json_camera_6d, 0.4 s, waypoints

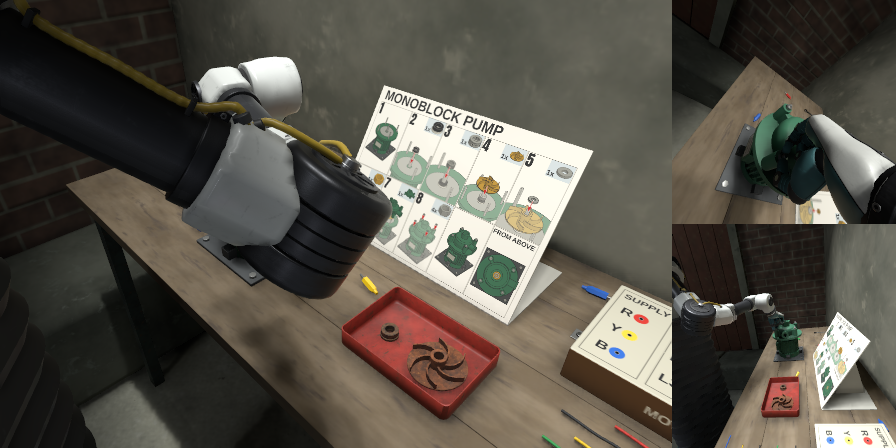R -152 -76 820, 1 77 64, -55 -53 65, 2, tips 18 34 106, 18 58 108, 7 43 65, -10 41 58, -21 40 52. Base. Camera 592, -1 -82 -57
{"arm": {"position": [-0.152, -0.076, 0.820], "rotation": [-0.834, 0.360, -0.419, -0.552, -0.525, 0.648], "gripper": 0.002, "thumb": [0.018, 0.034, 0.106], "index": [0.018, 0.058, 0.108], "middle": [0.007, 0.043, 0.065], "ring": [-0.010, 0.041, 0.058], "little": [-0.021, 0.040, 0.052]}, "base": [0.000, 0.000, 0.000]}

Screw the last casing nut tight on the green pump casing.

{"arm": {"position": [-0.151, -0.074, 0.819], "rotation": [-0.972, 0.161, -0.171, -0.234, -0.615, 0.753], "gripper": 0.000, "thumb": [0.019, 0.046, 0.099], "index": [0.021, 0.043, 0.100], "middle": [0.007, 0.044, 0.063], "ring": [-0.011, 0.042, 0.056], "little": [-0.021, 0.042, 0.051]}, "base": [0.000, 0.000, 0.000]}
